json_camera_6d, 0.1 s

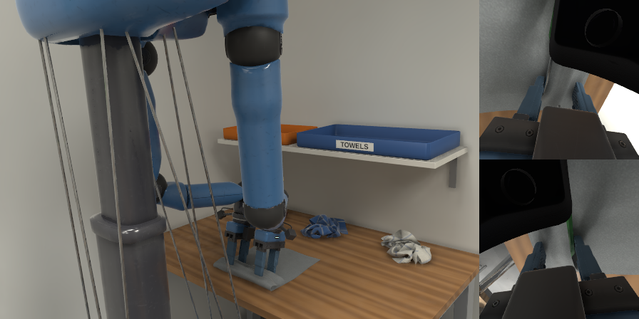R 78 337 1285, -15 99 0, 69 10 72, 47. L -11 325 1372, -15 99 0, -68 -10 -72, 46. Camera 623, -5 -98 -20
{"right": {"position": [0.078, 0.337, 1.285], "rotation": [-0.711, -0.104, 0.695, 0.687, 0.102, 0.719], "gripper": 0.047}, "left": {"position": [-0.011, 0.325, 1.372], "rotation": [0.713, 0.108, -0.693, -0.685, -0.103, -0.721], "gripper": 0.046}}

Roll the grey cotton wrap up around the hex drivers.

{"right": {"position": [0.078, 0.329, 1.284], "rotation": [-0.711, -0.105, 0.695, 0.687, 0.102, 0.719], "gripper": 0.047}, "left": {"position": [-0.011, 0.317, 1.371], "rotation": [0.713, 0.108, -0.693, -0.685, -0.103, -0.721], "gripper": 0.049}}
